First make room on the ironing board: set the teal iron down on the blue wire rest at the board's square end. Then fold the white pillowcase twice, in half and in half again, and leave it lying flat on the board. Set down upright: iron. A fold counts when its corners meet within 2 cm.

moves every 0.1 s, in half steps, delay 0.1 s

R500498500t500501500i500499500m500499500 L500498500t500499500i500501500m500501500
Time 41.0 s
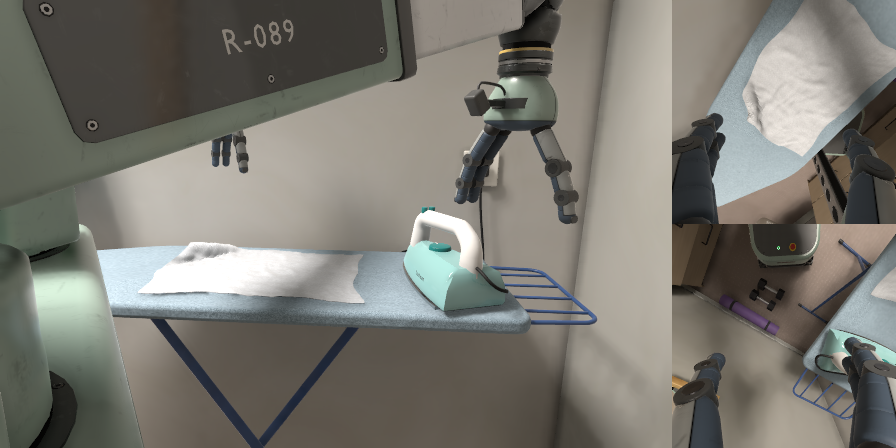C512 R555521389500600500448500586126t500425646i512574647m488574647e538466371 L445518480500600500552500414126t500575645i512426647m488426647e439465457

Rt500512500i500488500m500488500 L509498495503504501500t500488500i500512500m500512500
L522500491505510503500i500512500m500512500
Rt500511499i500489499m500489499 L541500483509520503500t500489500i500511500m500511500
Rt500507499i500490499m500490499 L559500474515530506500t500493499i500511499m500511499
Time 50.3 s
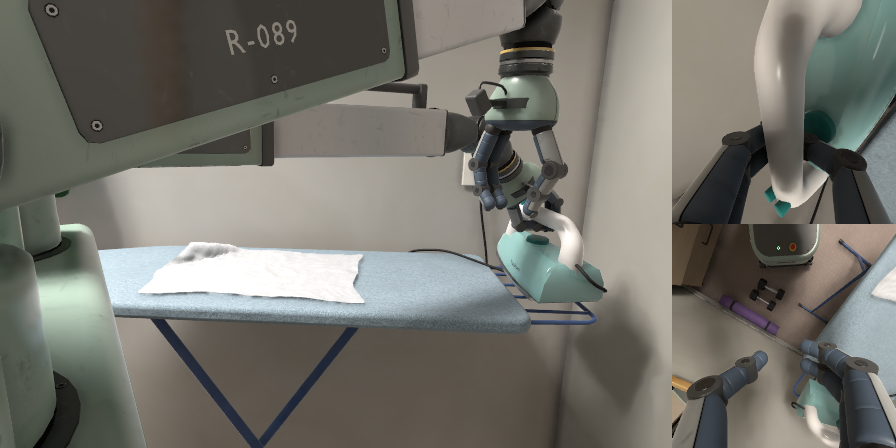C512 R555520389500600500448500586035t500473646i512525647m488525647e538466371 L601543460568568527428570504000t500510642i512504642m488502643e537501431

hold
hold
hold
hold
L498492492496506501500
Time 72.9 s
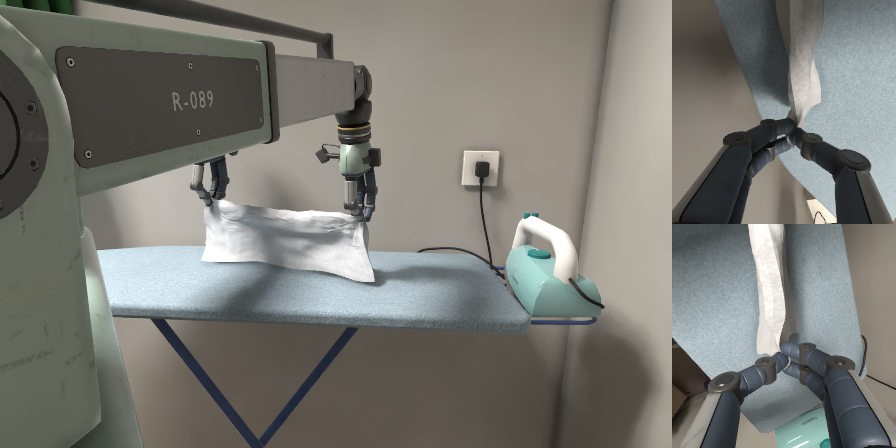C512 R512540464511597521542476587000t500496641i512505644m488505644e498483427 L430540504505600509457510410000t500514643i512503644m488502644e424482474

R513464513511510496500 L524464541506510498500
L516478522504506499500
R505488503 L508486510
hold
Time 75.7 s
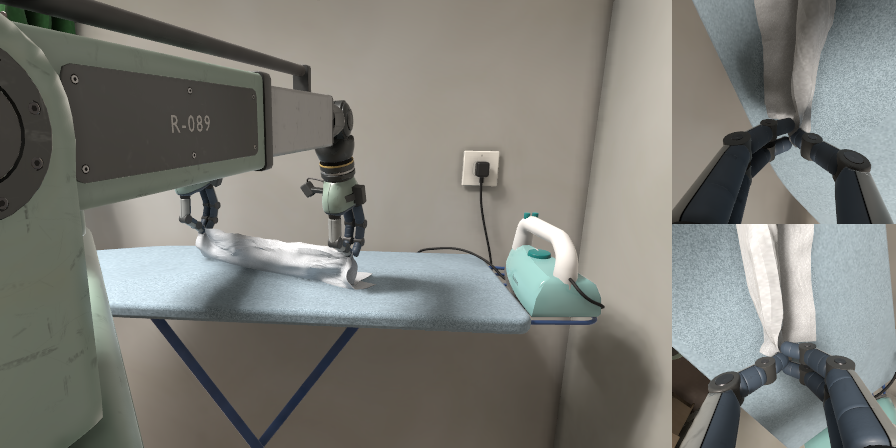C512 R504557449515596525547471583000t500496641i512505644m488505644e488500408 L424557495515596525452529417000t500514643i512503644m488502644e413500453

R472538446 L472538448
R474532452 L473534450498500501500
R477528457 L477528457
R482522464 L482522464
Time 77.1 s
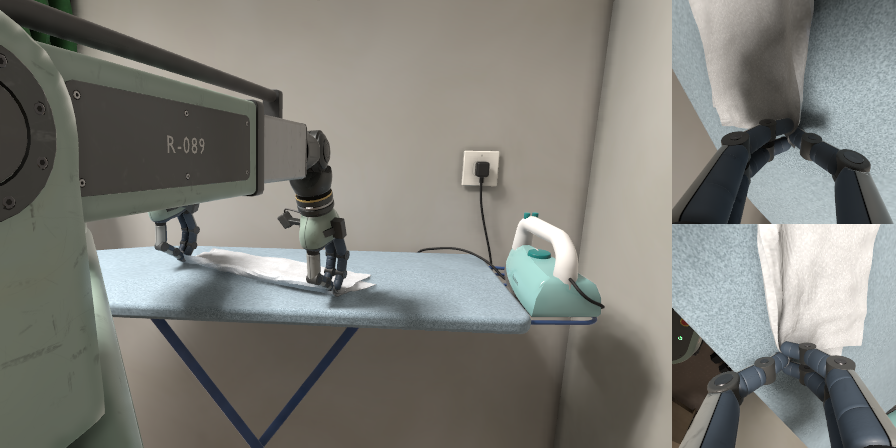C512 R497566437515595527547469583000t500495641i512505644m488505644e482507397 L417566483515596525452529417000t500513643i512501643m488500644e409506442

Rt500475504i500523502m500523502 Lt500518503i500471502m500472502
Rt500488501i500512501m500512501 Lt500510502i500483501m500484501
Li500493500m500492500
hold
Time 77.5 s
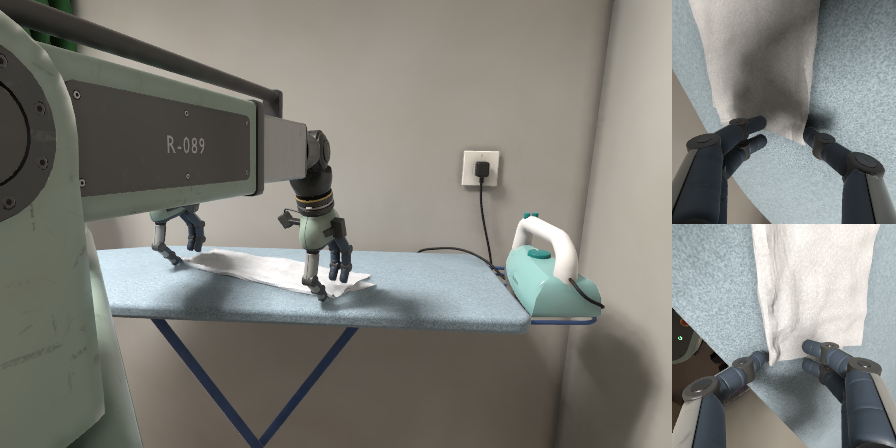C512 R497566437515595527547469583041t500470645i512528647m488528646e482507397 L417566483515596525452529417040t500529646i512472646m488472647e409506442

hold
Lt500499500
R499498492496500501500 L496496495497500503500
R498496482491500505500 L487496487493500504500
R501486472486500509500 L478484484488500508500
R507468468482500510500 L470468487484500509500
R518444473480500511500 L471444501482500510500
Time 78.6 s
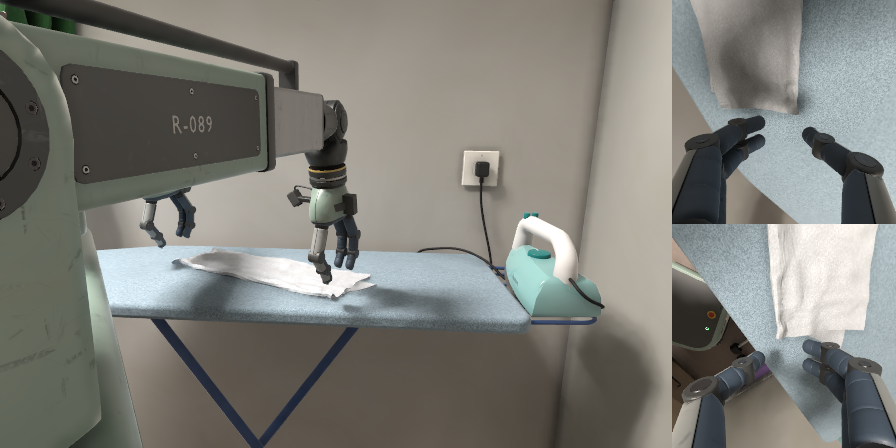C512 R501555432508599514549484586041t500470645i512528647m488528647e489496400 L411555483508599514451516414040t500529646i512472646m488472647e407496450

R519454500493500504500 L492452515495500504500
R510478499
hold
hold
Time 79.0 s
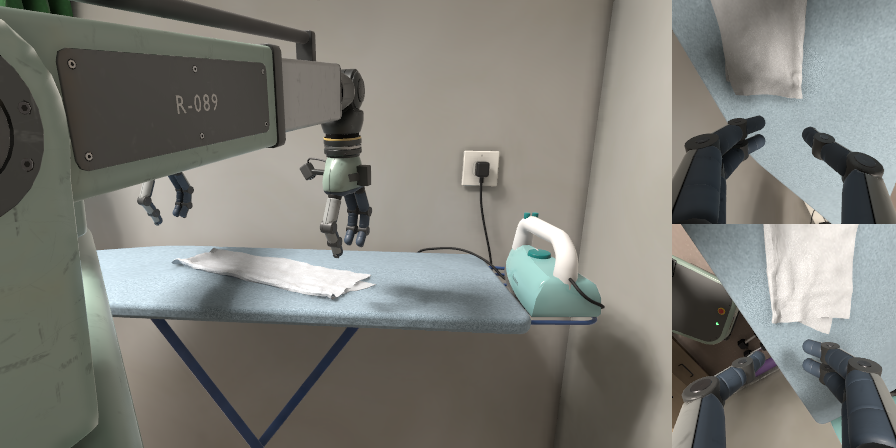C512 R504546432505599509549490586041t500470645i512528647m488528647e494487403 L409546486505599510450511414040t500529646i512472646m488472647e407488456

hold
R501500502 L504498501
R504506518502500499500 L520504508
R507514540505500496500 L540514519
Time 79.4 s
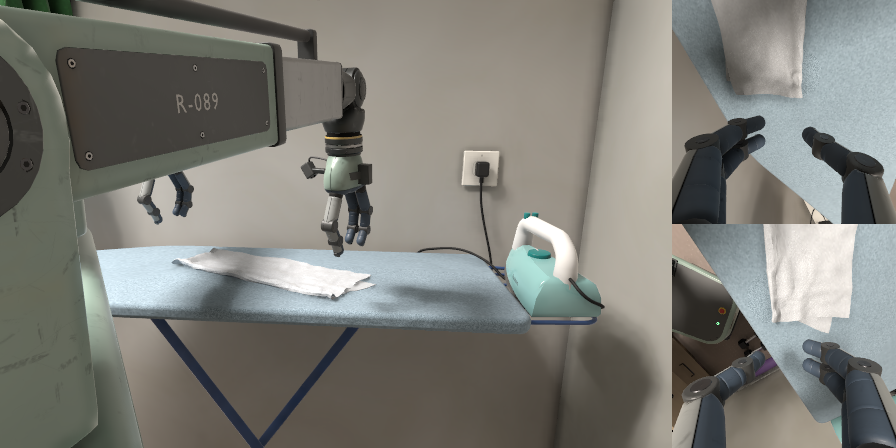C512 R504546432505599509549490586041t500470645i512528647m488528647e494487403 L409546487505599509450511414040t500529646i512472646m488472647e407488456

R510524564507500496500 L561524531502500499500
R512530582509500495500 L578530538
R513532592509500495500 L586534543503500497500
R513534597511500494500 L592534544
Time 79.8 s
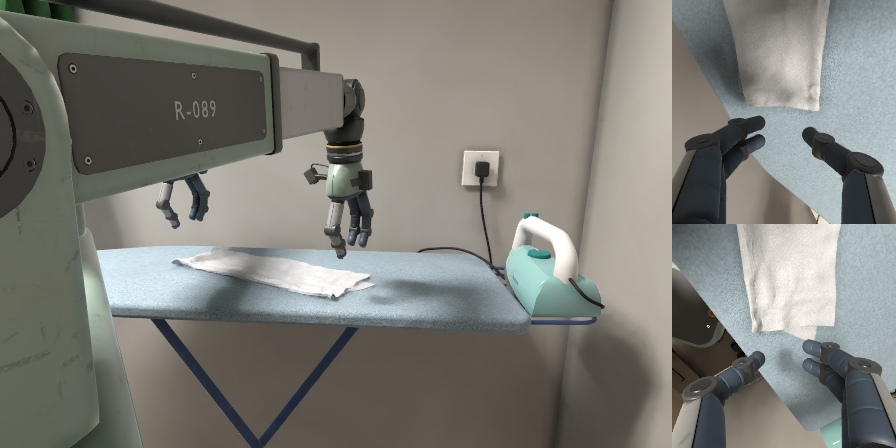C512 R506550444508599513549485586041t500470645i512528647m488528647e494491413 L420551492505599510450511414040t500529646i512472646m488472647e416491461

R513536599511500494500 L593536545503500497500
R514540594511500494500 L588534543
R512552574 L570542534504500499500
R508562550508500498500 L547552522
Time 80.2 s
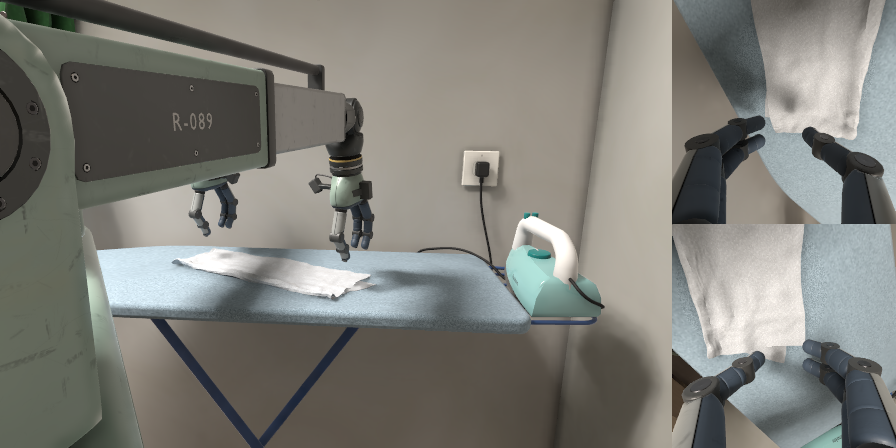C512 R508557460510598517549480585041t500470645i512528647m488528647e495497425 L434557499506599511450513414040t500529646i512472646m488472647e426496468

R504558526 L527552510
R504546511 L512542504
R501528504 L506526500
hold
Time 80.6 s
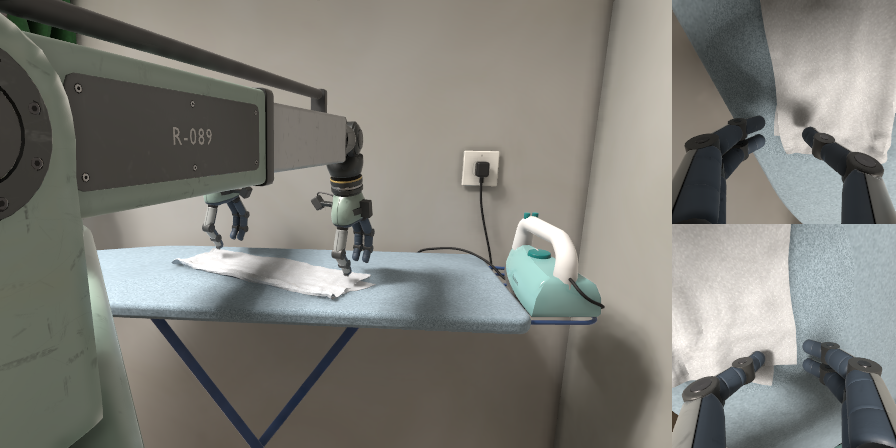C512 R509565463511597519548478585041t500470645i512528647m488528647e495505427 L437564501507599512450514414040t500529646i512472646m488472647e429502469

R501506497 L501506497
R501502497
hold
R502500499
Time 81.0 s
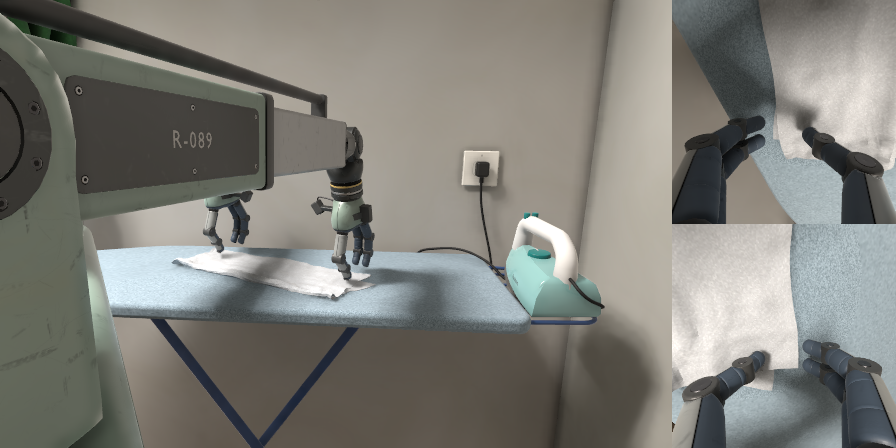C512 R509566463511597520548478585041t500470645i512528647m488528647e495506427 L437565501507599512450514414040t500529646i512472646m488472647e429503469

R502500499
L502498499
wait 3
L501498497
R502500499
L501500497
hold
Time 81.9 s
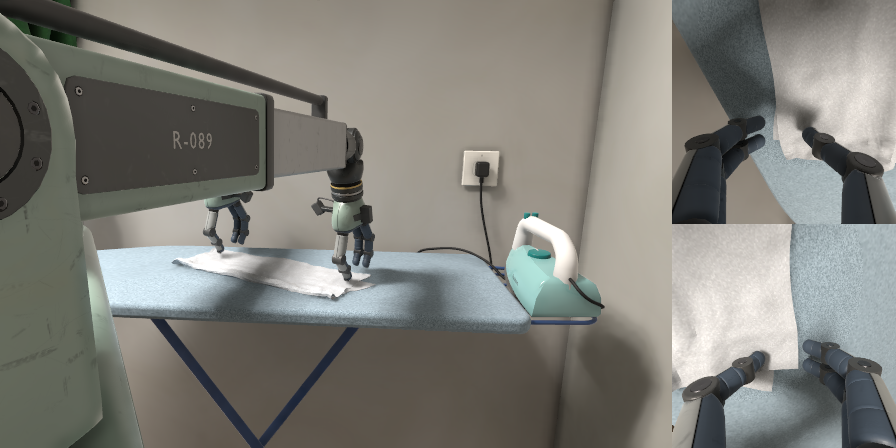C512 R509567463511597520548478585041t500470645i512528647m488528647e495506427 L437566501507599512450514414040t500529646i512472646m488472647e429504469

R501500497
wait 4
R500500500 L500498500
hold
hold
R502500499 L501500497
hold
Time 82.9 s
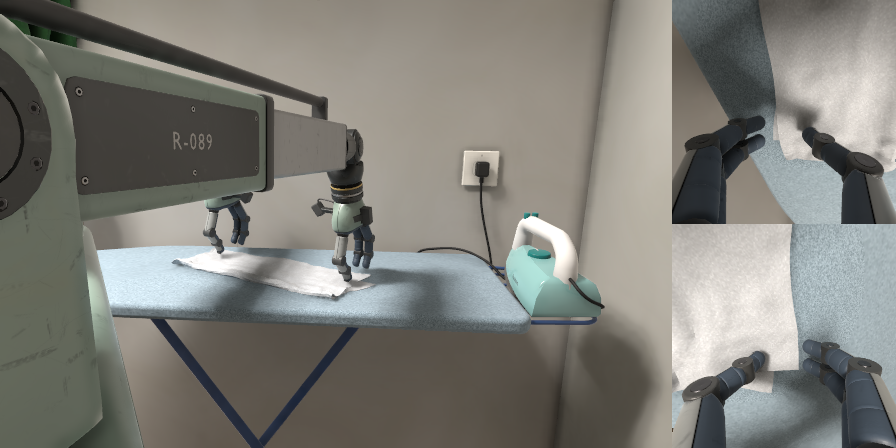C512 R509567463511597520548478585041t500471645i512528647m488528647e495507427 L437566501507599512450514414040t500529646i512472646m488472647e429504469

Rt500500501
Rt500501501
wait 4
L500498500
hold
L500500500
Rt500500499 L502500499
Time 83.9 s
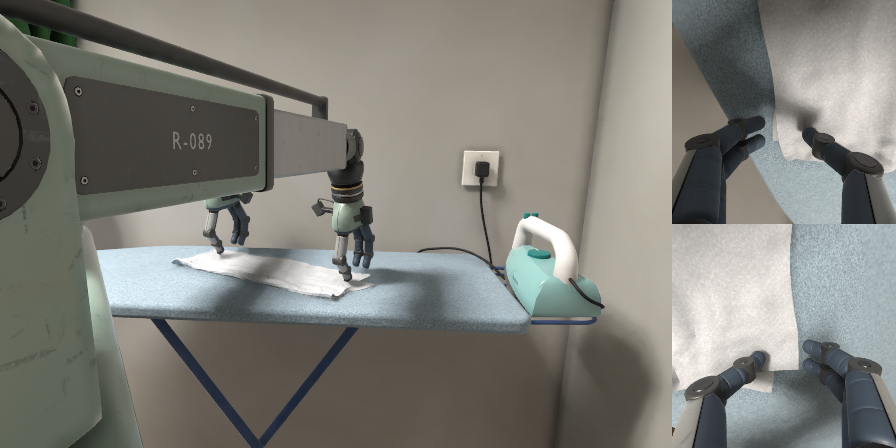C512 R509567463511598519548478585040t500471646i512528647m488528647e496506427 L437566501507599512450514414040t500529646i512472646m488472647e429504469

hold
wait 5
Rt500501501 L502500499
hold
hold
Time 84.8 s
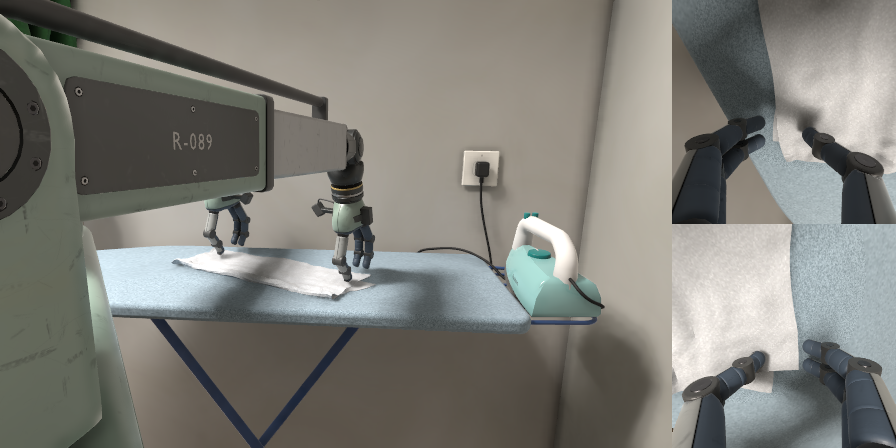C512 R509567463511598519548478585040t500471646i512528647m488528647e496506427 L437567501507599512450514414040t500529646i512472646m488472647e429504469

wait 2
R501502497
R501500491 L505500496
R503500484 L509500495
R505502477 L513500496
R506502473t500499500 L517500494
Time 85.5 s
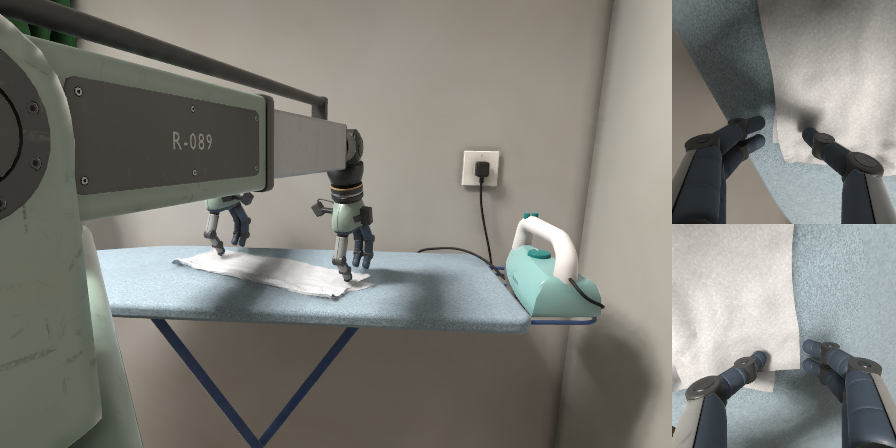C512 R509567462511597519548478585038t500473646i512528647m488528647e496507426 L438567501507599512450514414040t500529646i512472646m488472647e430505469

R505502471t500498500 L519500494
R507504468t500497500 L518500492
R507504468t500496500 L518500492
R506504467t500495501 L520500491
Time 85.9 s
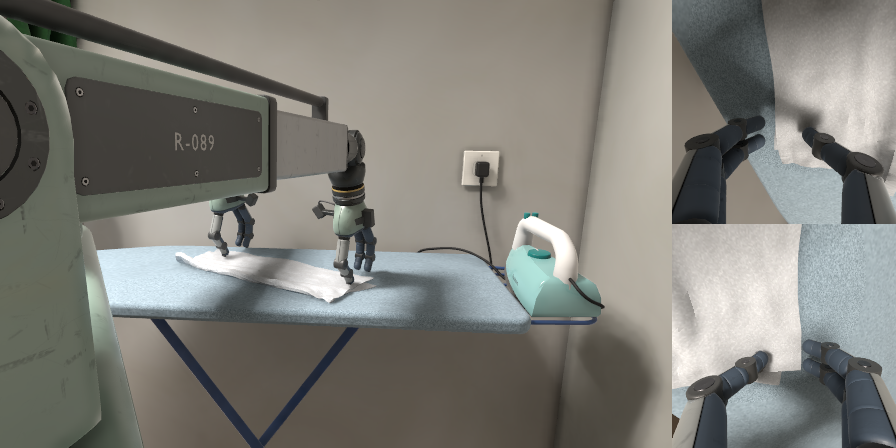C512 R510568458511597520549478584037t500474645i512528647m488528647e496507421 L441567500507599512450514414040t500529646i512472646m488472647e432505468

R506504467t500494501 L521500493
R507504468 L519500494
R505506471t500493501 L517500494
R503504478t500492502 L513500496
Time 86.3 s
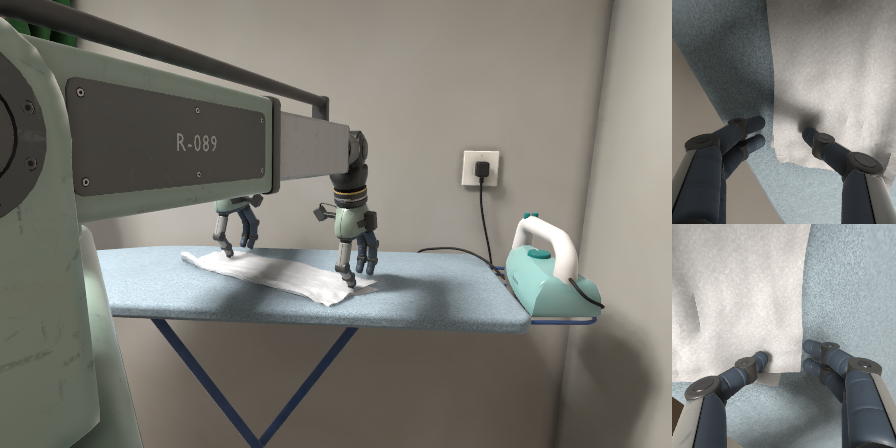C512 R510568454511597520549477584037t500474644i512528647m488528647e496507418 L443568499507599512450514414040t500529646i512472646m488472647e434505467

R503504484
Rt500491502 L505500496
Rt500491502
Rt500490502 L501500497
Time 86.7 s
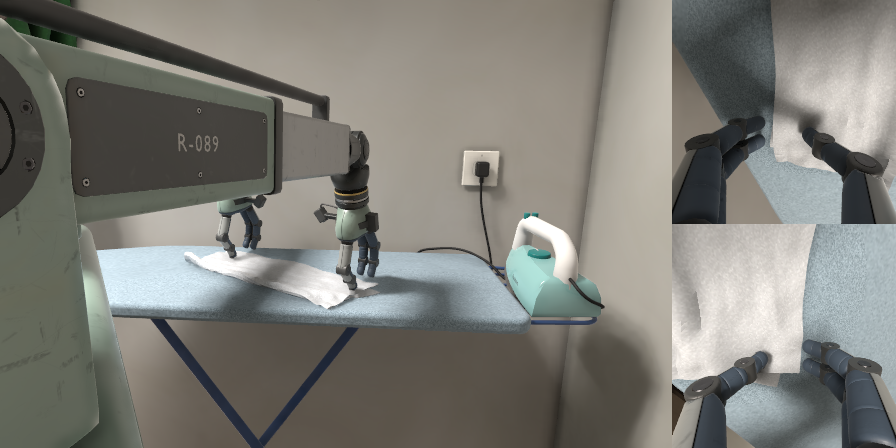C512 R511568451511597520549478584038t500474644i512528647m488528647e497507415 L445568499507599512450514414040t500529646i512472646m488472647e435506467

hold
Rt500489503
hold
L502498499t500501500
Rt500489502
R501502496
R500500494
R499500490t500489502 L506498498
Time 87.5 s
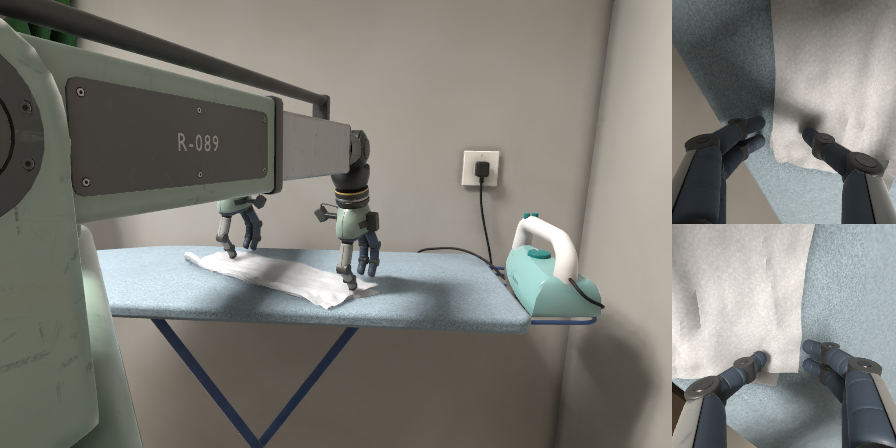C512 R511567451511597520549478585039t500472645i512528647m488528647e497507416 L445568499507599512450514414040t500529646i512472646m488472647e435506467

R499502484t500490502 L509498495
R498502480 L511498494
R499502477t500492501 L513498494
R499504479 L511498496
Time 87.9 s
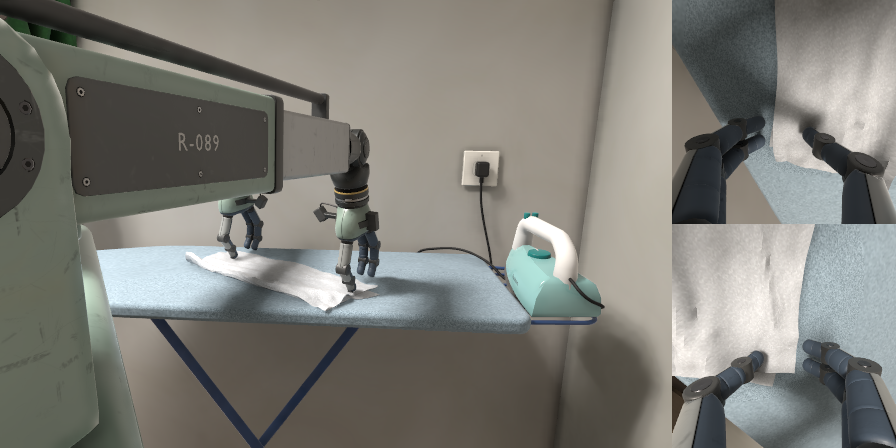C512 R511567449511597520549478585043t500469646i512528647m488528647e496506413 L446568498507599512450514414041t500529646i512472646m488472647e436506466

R498504482t500494501 L510498497
R500504487
Rt500495501
Rt500495500
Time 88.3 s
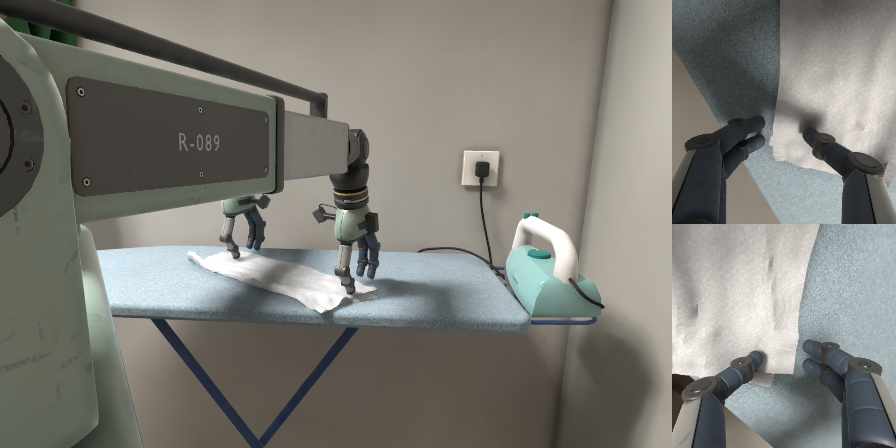C512 R510567447511597520549478585043t500468646i512528647m488528647e496506411 L447568498507599512450514414041t500529646i512472646m488472647e437506466

Rt500496500
hold
Rt500496501
R503502501t500497501
R504504505
R508502512
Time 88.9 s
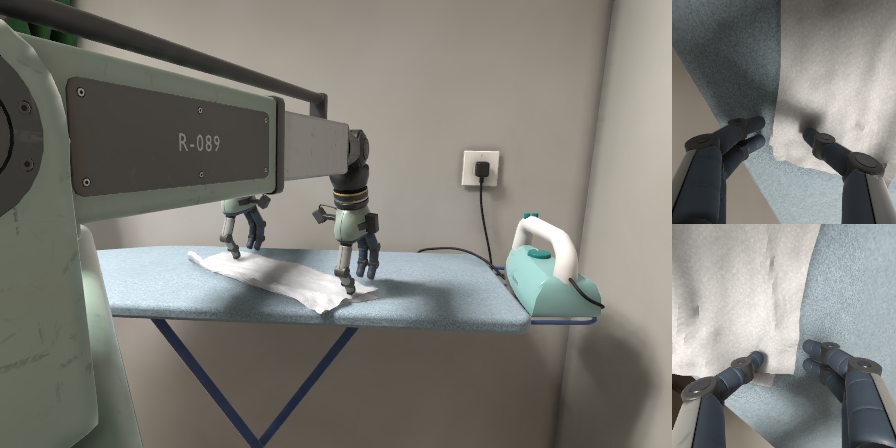C512 R510567447511597519549478585042t500469646i512528647m488528647e496506411 L447568498507599512450514414041t500529646i512472646m488472647e437506466

R513502519t500498500
R515502527t500500501 L502498499
R518500530t500503500
R516498530t500505500
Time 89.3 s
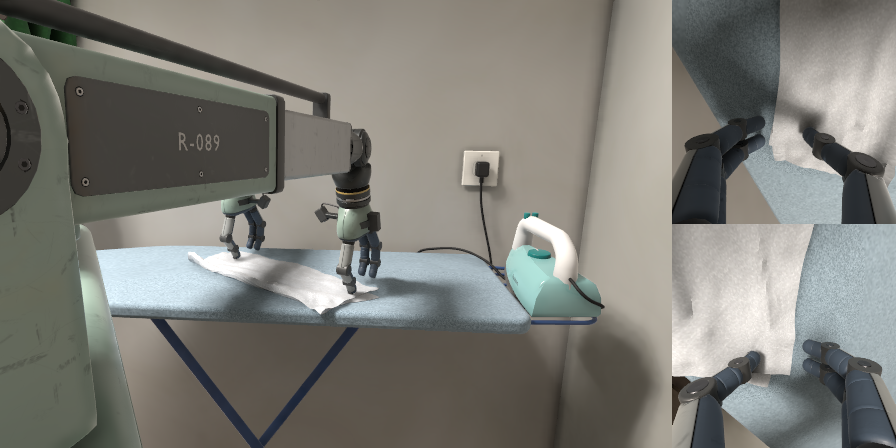C512 R512567450511598519549478585046t500465646i512528647m488528647e498506415 L447568498507599512450514414041t500529646i512472646m488472647e437506466

R516498529t500505499
R512496523t500505499
R509496516t500504499
R506498511t500502500
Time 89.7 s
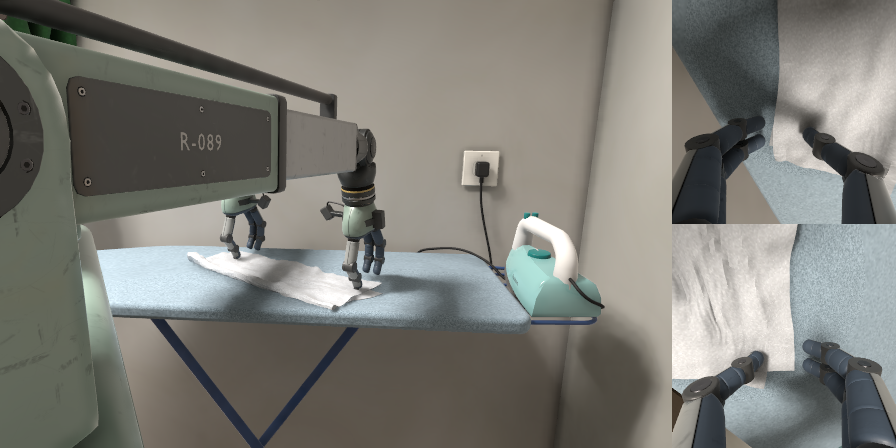C512 R514567454511598519549478585041t500470646i512528647m488528647e499506418 L447568498507599512450514414041t500529646i512472646m488472647e437506466

R504498505
Rt500499500
hold
hold
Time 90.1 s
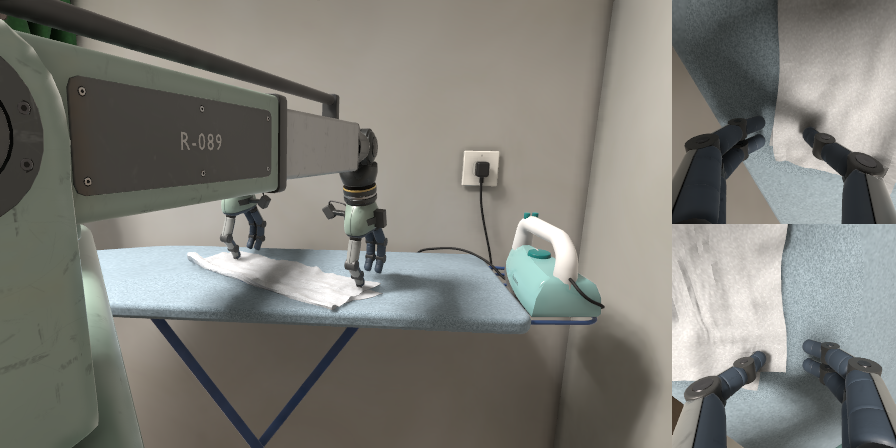C512 R515567455511597519548478585040t500471645i512528647m488528647e500506419 L447568498507599512450514414041t500529646i512472646m488472647e437506466

R498486494496500501500t500506500i500490500m500490500 L498486494498498501500
R494478487492500502500t500503500i500498500m500498500 L497476490496498501500
R484476478484500507500t500513497i500491498m500491498 L493476484493500504500
R476484466477500514500t500505500i500495500m500495500 L488482477489500506500
R472492459472500518500m500496500 L484490471486500509500
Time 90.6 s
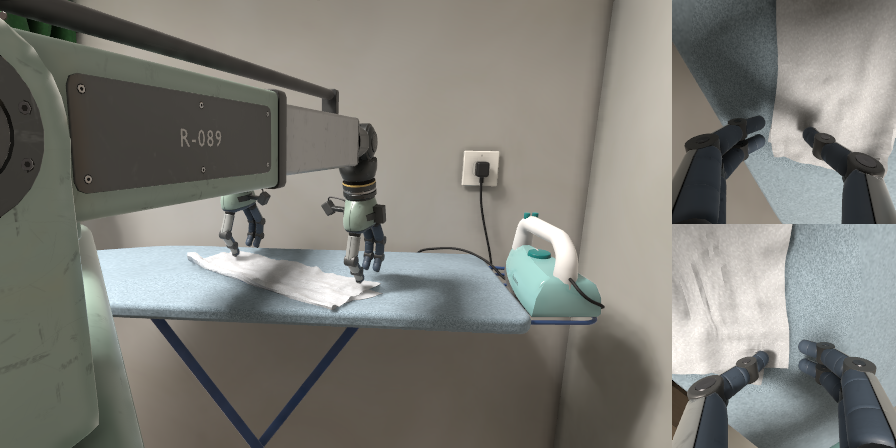C512 R513564453509599514549483586026t500479644i512522646m488522646e500503421 L446566497506599510451511414041t500529646i512472646m488472647e437503466

R471500457470500518500t500499501i500500501m500500501 L484494470484500509500
R477508461473500515500t500512496i500491497m500492497 L487504473486500509500
R482518470478500511500t500500501i500499500m500499500 L491514478489500506500
R487522481t500506498i500494498m500494498 L495520485
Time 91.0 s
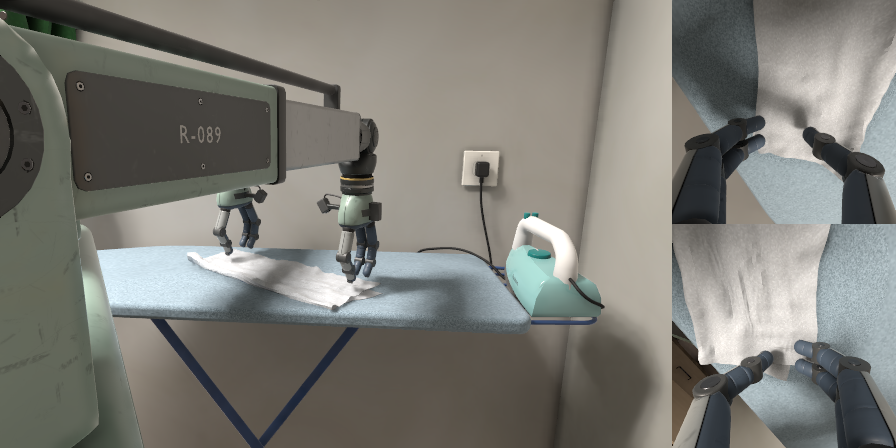C512 R509565446500600500550500587014t500485644i512516646m488516645e501503423 L444565492501600502450502413041t500529646i512472646m488472647e437503466

R494520489t500495502i500503501m500502501 L498520492
R498514494t500497501m500502501
L499506498
hold
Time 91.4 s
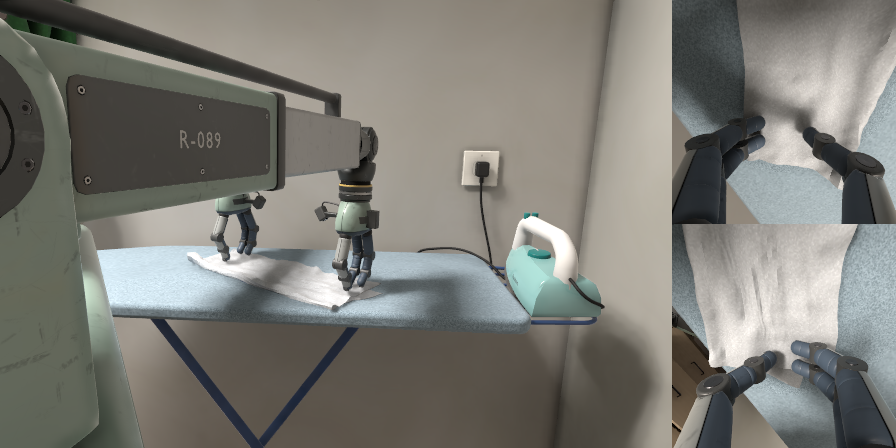C512 R507568445498600495550505587018t500482645i512517646m488517646e501506424 L443568491500600500450500413041t500529646i512472646m488472647e437506466

hold
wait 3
L501500497
R501500497
R501500496
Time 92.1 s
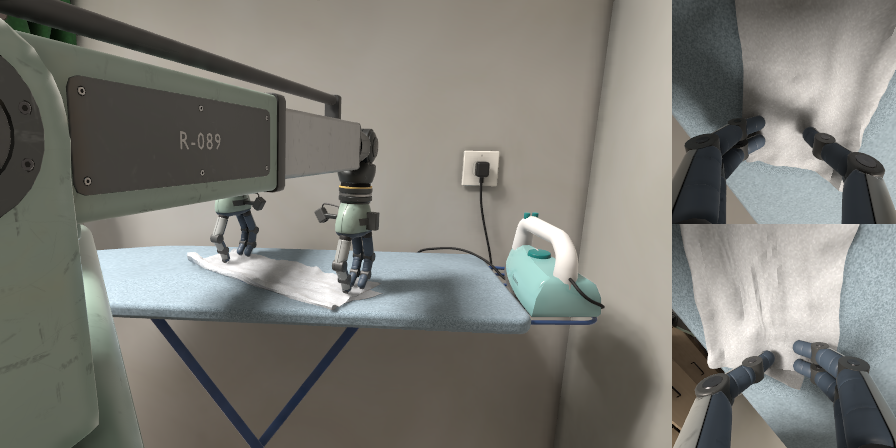C512 R507568445498600495550505587019t500481645i512518646m488518646e501506424 L443569491500600500450500413041t500529646i512472646m488472647e437506466

R499502490 L503500497
R499502485 L507500496
R498502480 L509500495
R499500477 L511500494
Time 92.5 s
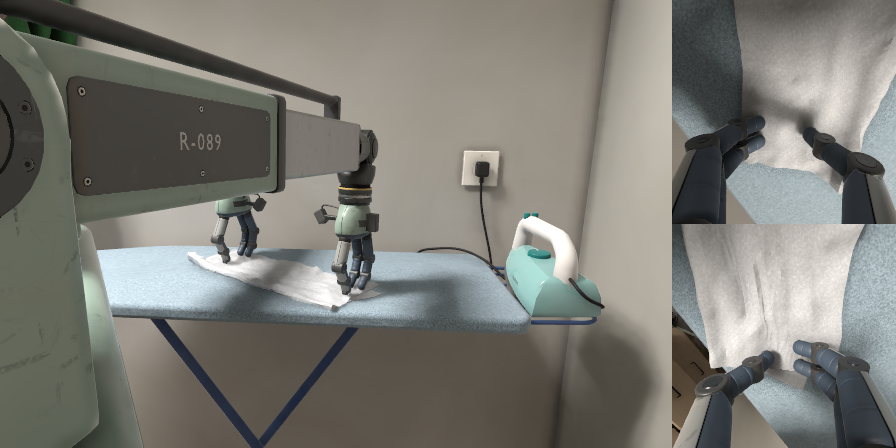C512 R507569443498600495550505587020t500481645i512518646m488518646e500506422 L444569490500600500450500413041t500529646i512472646m488472647e437506466

R498500475 L511500494
R498502480 L509500495
R499500484 L507498496
L505498496m500501500
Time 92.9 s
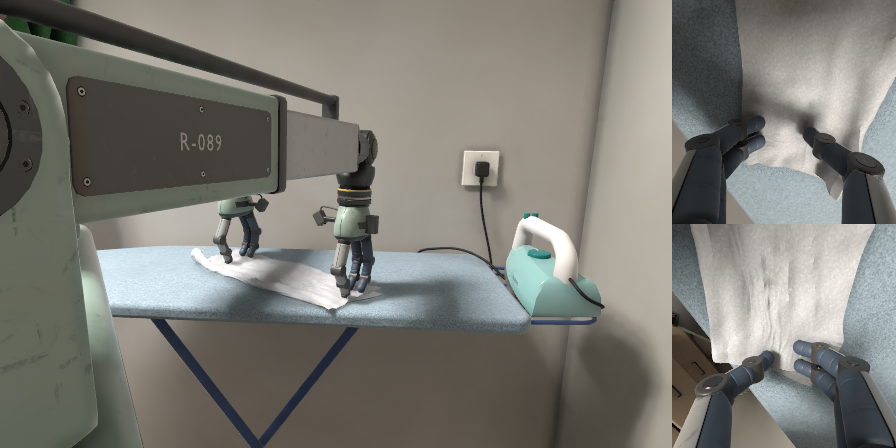C512 R507569440498600496550505587020t500481645i512518646m488518646e500506419 L445569490500600500451500413041t500529646i512472646m488472646e438506466

Ri500500501 Lt500499500i500500501
Rm500499501
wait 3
R501500496
R499500492m500499500 L503498497m500499500
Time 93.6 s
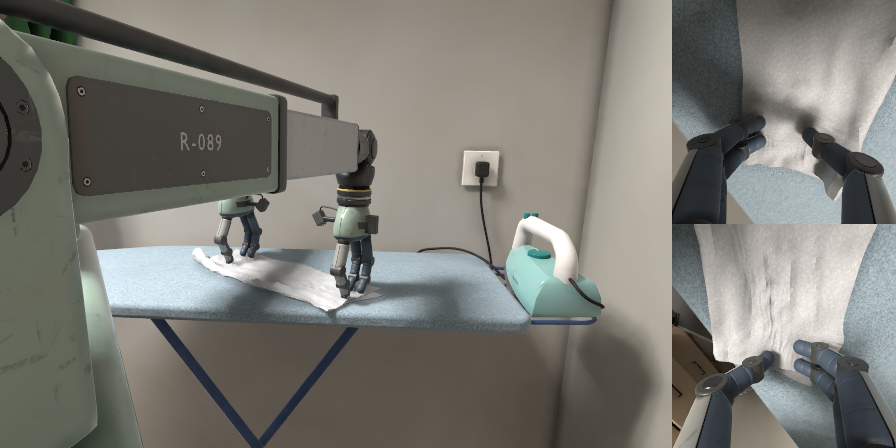C512 R507569439498600496550505587020t500481645i512518647m488518647e500506418 L445569490500600500451500413039t500529646i512472647m488472646e439506465

R498500488
R499500484m500499499 L505498496i500501500
R498500482i500499499 L505500496
R497500478 L507500496t500501500
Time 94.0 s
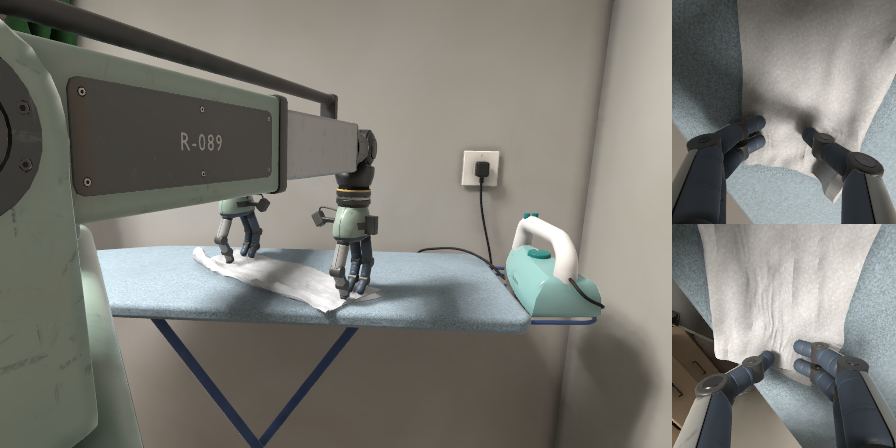C512 R506569438498600496550505587020t500481645i512518647m488518647e499506417 L446569489500600500451500413040t500529646i512472647m488472646e439506465

R497500478 L507500496
R497498478m500501500 L507498496
R498498480 L505498496
R498498482 L505498496i500499500
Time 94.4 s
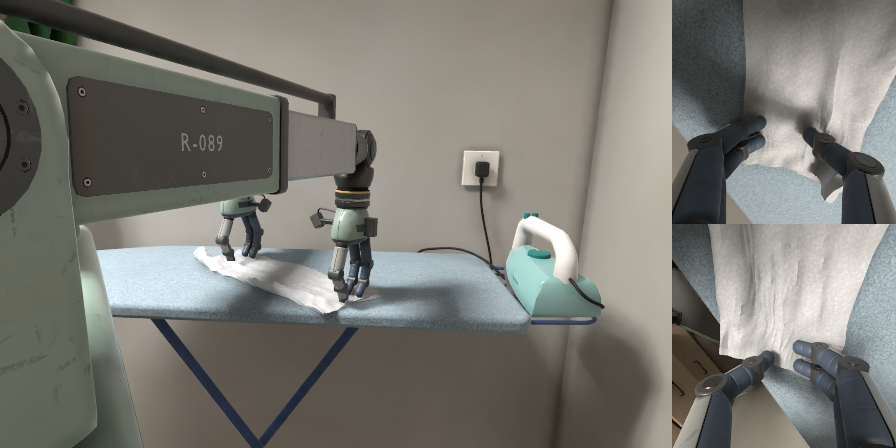C512 R506569434498600495550505587020t500481645i512518646m488518646e499506413 L446569489500600500451500413040t500529646i512473647m488472646e440506465

R499498485
R500498487 L503498497
hold
hold
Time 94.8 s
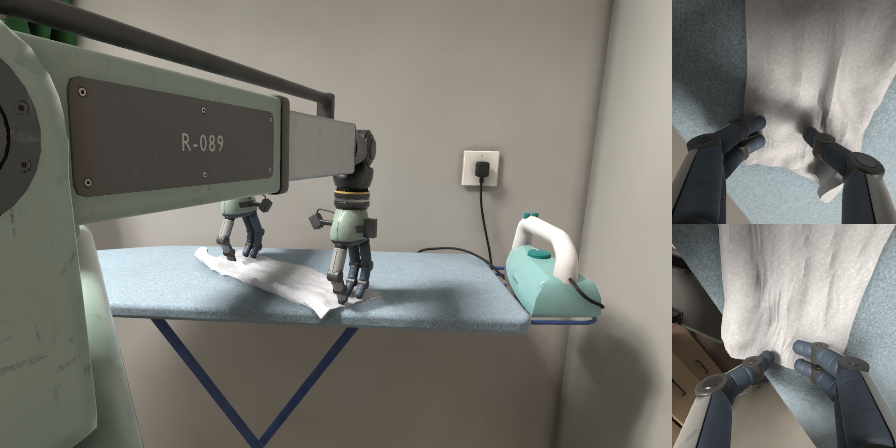C512 R505569432498600495550505587020t500481645i512518646m488519646e498506411 L447569489500600500450500413040t500529646i512472647m488472646e440506464

hold
hold
R500484500t500487500i500513500m500513500 L502484499
R502466499t500485500i500515500m500518500 L502466499
R505450503 L499450503
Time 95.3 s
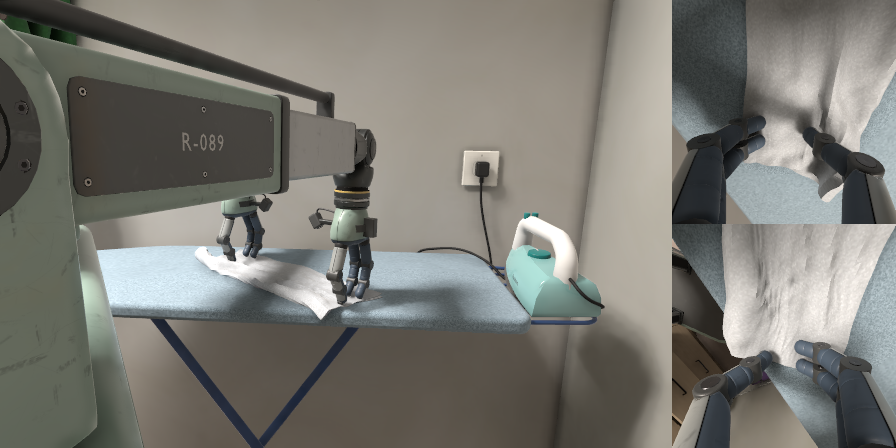C512 R505567432498600495550505587038t500472646i512526646m488528647e498505411 L447567489500600500450500413040t500529646i512472647m488472646e440505464

R513440506502500499500i500507500m500507500 L496444508
R523434513504500499500m500501500 L491438518
R534428520506500498500m500498500 L488436527
R539430523508500498500 L487438532
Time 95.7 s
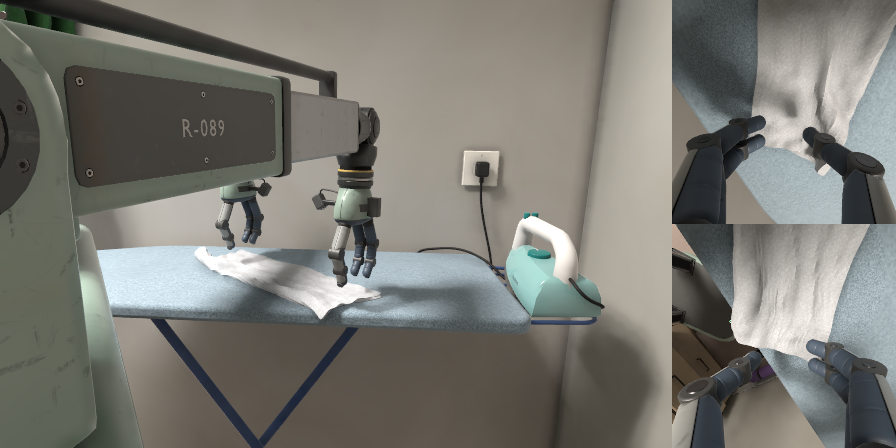C512 R508557434499600497550503587050t500466645i512532646m488534647e500497412 L446558491500600500450500413040t500529646i512472647m488472646e439497467

R538438521 L488446529
R528458514 L492462521
hold
R505490503502500499500
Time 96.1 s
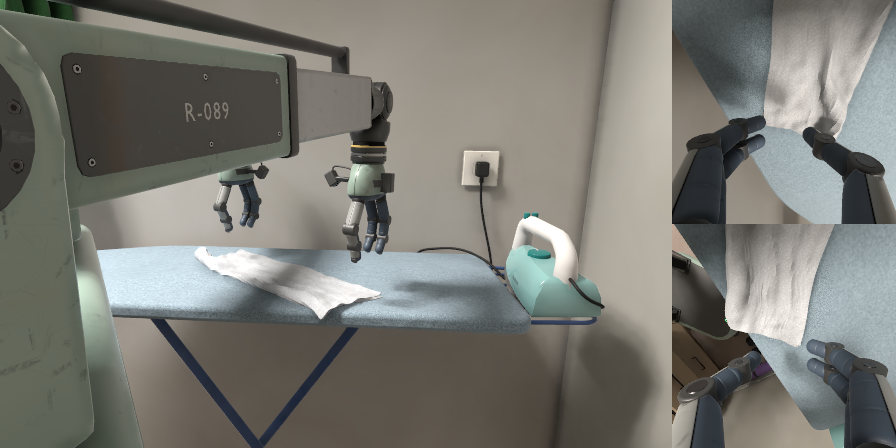C512 R513549437499600499550501587050t500466645i512533646m488533647e504490414 L444552495500600500450500413040t500529646i512472647m488472646e438492471

hold
hold
R502498499
R503496497 L499500496
R517490486500502500500 L486506483
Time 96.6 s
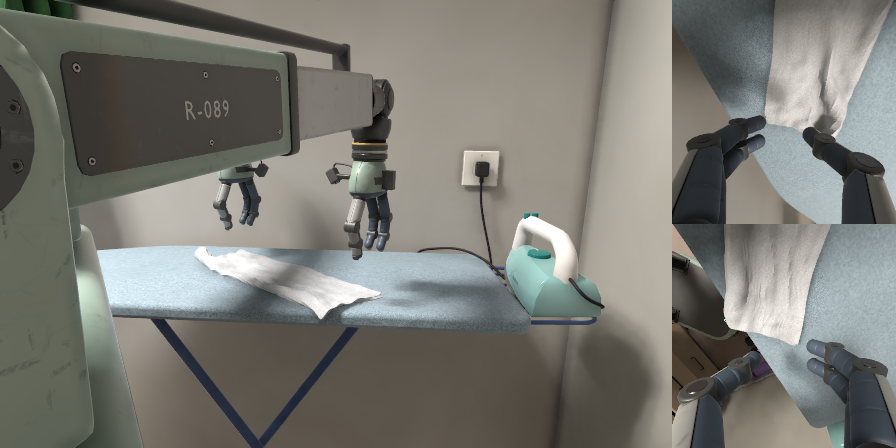C512 R513549437500600500550500587050t500466645i512533646m488533647e504490414 L444551495500600500450500413040t500529646i512472647m488472646e438492471

R533482472500504500500 L473512469
R556472452500506500500 L456520449
R576462435500508500500 L443526435
R588454423500510500500 L433532425
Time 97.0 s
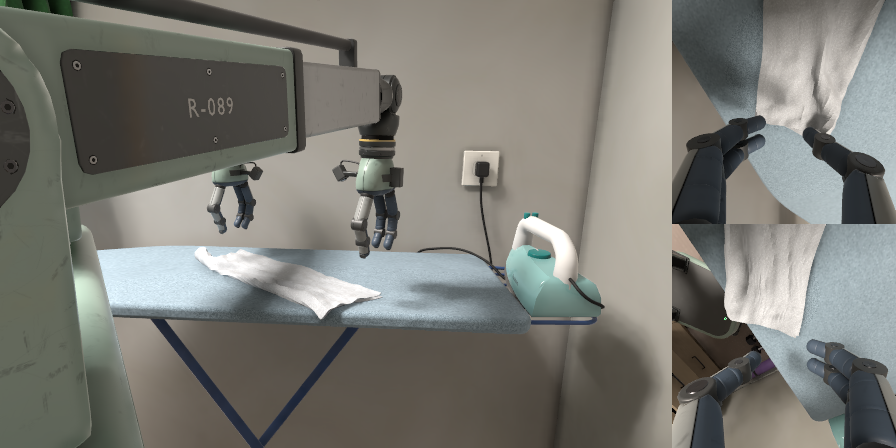C512 R517547434500600500551500586050t500466645i512533646m488533647e508488411 L441553492500600500450500413040t500529646i512472647m488472646e435493467

R597452416500512500500 L433534425
R600450413500512500500 L445534434
R603448409500512500500 L457530447
R604448411500512500500 L469530457
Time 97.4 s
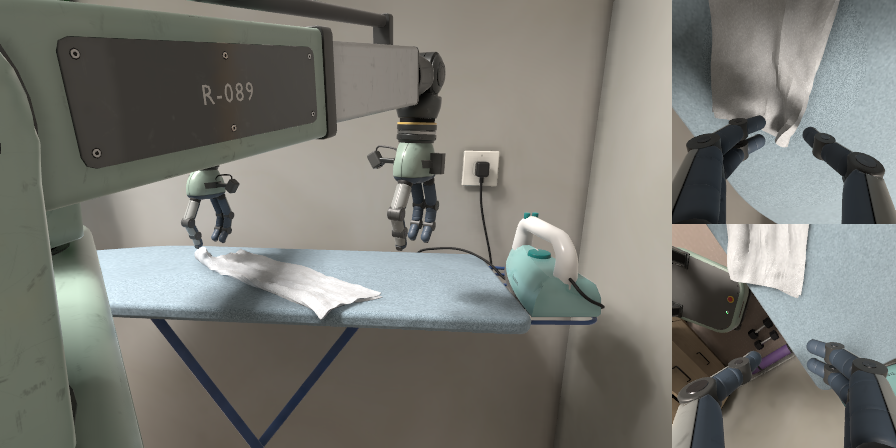C512 R532540422499600500556500583050t500466645i512533646m488533647e520482400 L430559480501600500450500413040t500529646i512472647m488472646e426498455

R602448412500512500500 L478532465
R595452418499512498500 L481532468
R583458426497510499500 L484532471
R565468443497508499500 L487528475
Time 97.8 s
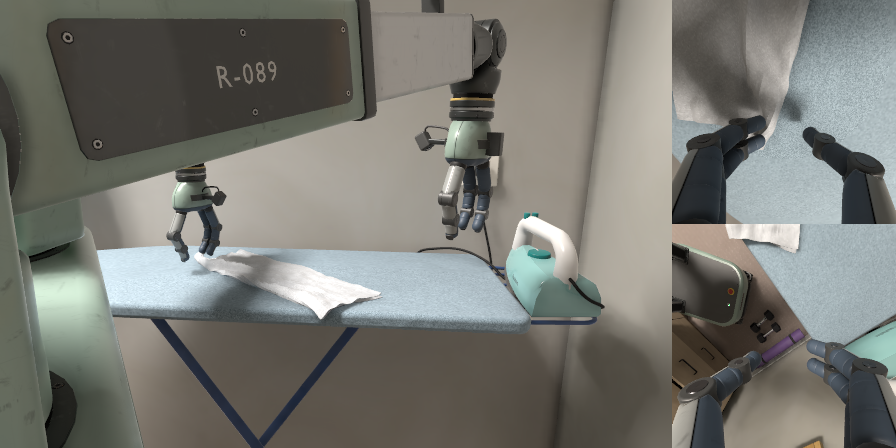C512 R548532408499600501561500579050t500466645i512533646m488533647e533475388 L426564474500600500450500413040t500529646i512472647m488472646e422502449

R548476459 L489522480
R530486476500504500500
R515492487 L498502492
L499482496
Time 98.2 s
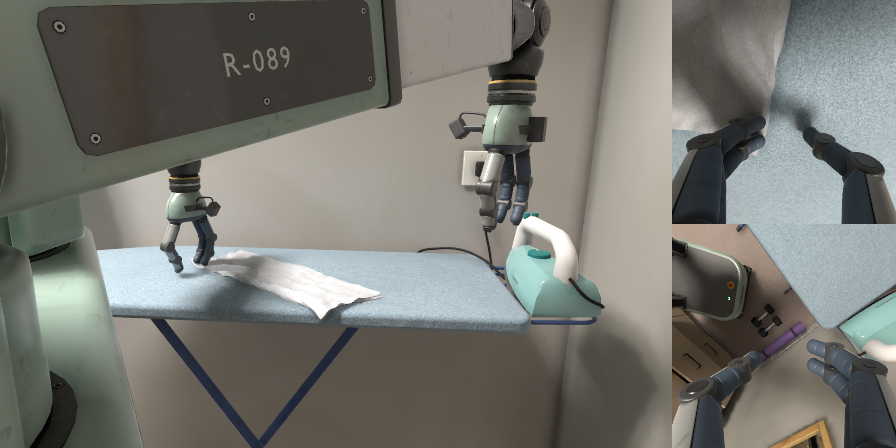C512 R556528400500600500564500577050t500466645i512533646m488533647e540472382 L424568471500600500450500413041t500529646i512472647m488472646e421505446

L502462499
L509444501500498500500
L518434505500494500500
L530428507500492500500
